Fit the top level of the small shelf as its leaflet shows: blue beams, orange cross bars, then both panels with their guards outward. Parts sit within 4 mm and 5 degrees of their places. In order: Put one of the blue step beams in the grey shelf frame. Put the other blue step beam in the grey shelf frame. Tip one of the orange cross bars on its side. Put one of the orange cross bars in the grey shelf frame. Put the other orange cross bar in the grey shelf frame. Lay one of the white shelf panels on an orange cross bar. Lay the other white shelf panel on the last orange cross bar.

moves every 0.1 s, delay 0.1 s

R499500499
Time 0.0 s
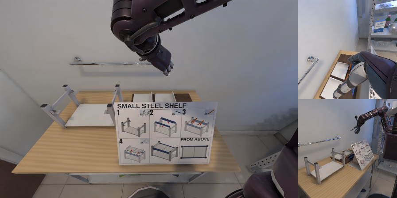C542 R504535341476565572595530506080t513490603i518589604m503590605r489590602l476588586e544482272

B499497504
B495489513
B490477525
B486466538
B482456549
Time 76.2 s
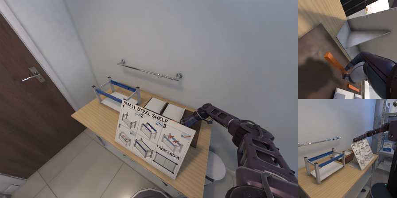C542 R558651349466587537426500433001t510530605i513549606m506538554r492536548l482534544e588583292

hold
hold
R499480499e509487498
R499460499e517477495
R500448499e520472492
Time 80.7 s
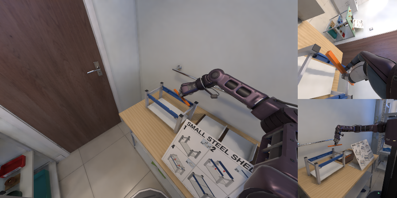C542 R547593367491587548401496489001t512530605i514550607m506538554r492536548l482534544e597559291

R479487528500527501500e487489516
R479501528500527501500
R480514528501527502500
R481523526501527502500
R481526525501526501500
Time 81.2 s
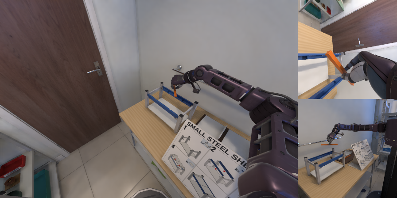C542 R538593382511588547406494534001t512530605i514550607m506538554r492536548l482534544e589557300

R481527525501526501500
R481529526501527501500
R482530525502527501500
R482531525502527501500
R484532522501524501500
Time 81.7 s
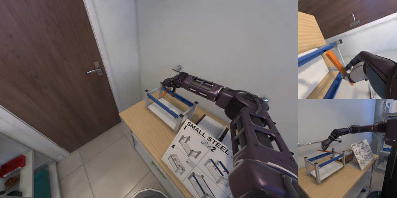C542 R530606394527588539430491571001t512530605i514550607m506538554r492536548l482534544e573564310

R487530518501520500500
R493521510501513499500
hold
hold
hold
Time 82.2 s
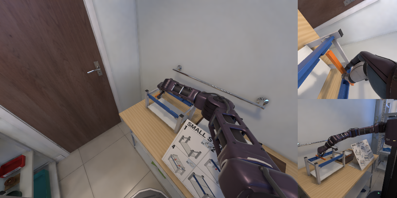C542 R526616401535588532449490585001t512530605i514550607m506538554r492536548l482534544e563569313

hold
hold
hold
R499501499501499501500
R498502499503498502500
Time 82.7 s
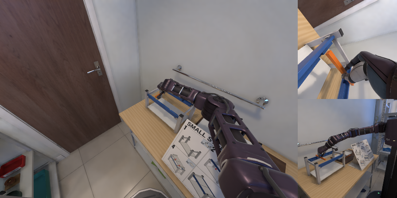C542 R526617401535588533448489585001t512530605i514550607m506538554r492536548l482534544e563569313

R498503499503498503500
R498502499503499503500
R499501499502499502500
R499501499
R500503499
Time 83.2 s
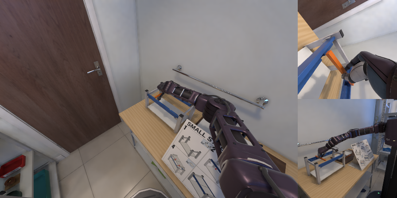C542 R525618401531588537447484583001t512530605i514550607m506538554r492536548l482534544e564571313

R499505499
R499505499
R499505499
R499505498e500501499
R499505498
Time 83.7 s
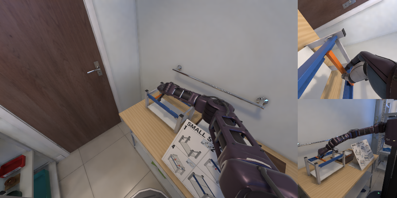C542 R525621401531588537447484583001t512530605i514550607m506538554r492536548l482534544e563572312

R499503499
R499502500
hold
R499500498
R500500497
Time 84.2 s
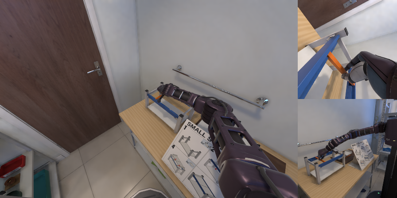C542 R525622401531588537447484583001t512530605i514550607m506538554r492536548l482534544e563573312

R501501497
R500501498
R499502499
R498502500
R499503499
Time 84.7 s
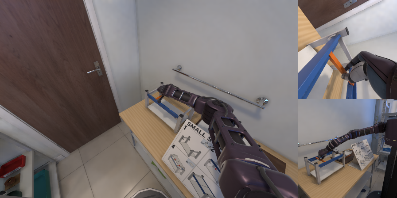C542 R526623401531588537447484583001t512530605i514550607m506538554r492536548l482534544e563573312

R499502499
hold
hold
Rt502507498i501493498
Rt500502500i500498500
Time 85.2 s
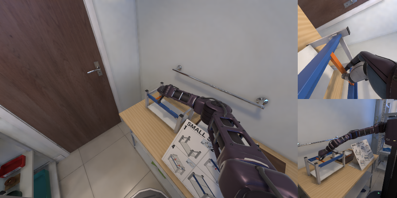C542 R526624401531588537447484583001t511530605i514550607m506538554r492536548l482534544e563574312

Rt500499500i500501500
Rt500496500i500503500
Rt500495500i499505499
Rt501490499i499510498m500498503r500500501l500500501
Rt501493500i499506499m500499503r500498505l500499505
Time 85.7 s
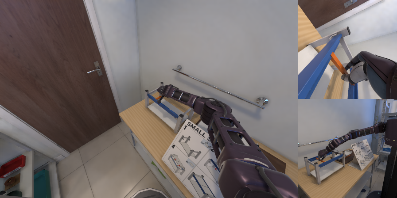C542 R526624401531588537447484583007t511526605i513555606m506538554r492536548l482534544e563574312

Rt501496500i500502500m500499506
Ri500499500m499500505r500500503l500500503
Rm499500505r500500503l500500501
Rm500500502r500500502l500500501
R499498499i500499500m500500502
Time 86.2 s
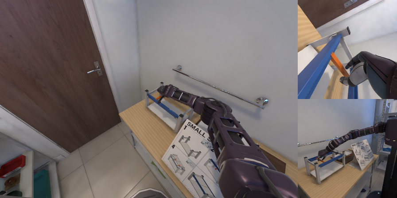C542 R526624401531588537447484583014t512520605i513559605m505536561r492534554l482534549e563574312

R499494499r500500501
R499487498
R503480495500499500500
R518480481499493501500
R534482467498487501500e556482476
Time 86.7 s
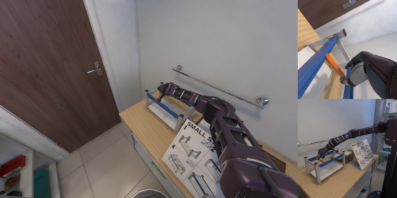C542 R530618397528588538442484580014t512520605i513558606m505536563r492534555l482534549e569571311

R545485457497483501500
R545486456496482501500
R543486456495482500500
R542486457495482500500
R543487457495482500500
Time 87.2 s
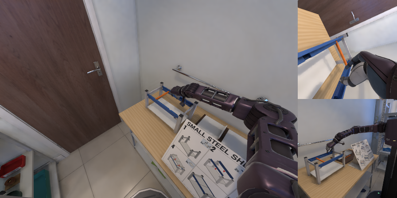C542 R548612378518590539423488563014t512520605i513558606m505536563r492534555l482534549e595561293

R545488456495482500500
R544491456496482500500
R543495457496482500500
R542508458496482500500
R540519461496482499500
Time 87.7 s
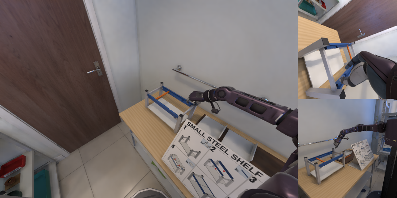C542 R569609358507593537408492538014t512520605i513558606m505536563r492534555l482534549e608557273

R539529463496482499500
R537533465496482499500
R536536465496482498500
R535536465496482498500
R536536465496483497500
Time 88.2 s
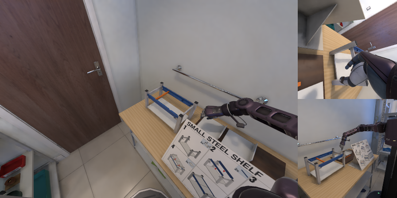C542 R589627339498595531400496506014t512520605i513558606m505536563r492534555l482534549e611558266

R535536466496483497500
R534536466497483497500
R532535468497484497500
R527535473498486497500
R520531480498489498500
